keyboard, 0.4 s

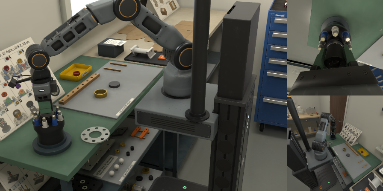R -365 639 1132, 0 100 0, -19 0 98, 46. Base. Camera 1626, -1 47 88, 100 3 0

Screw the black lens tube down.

> e41 x14
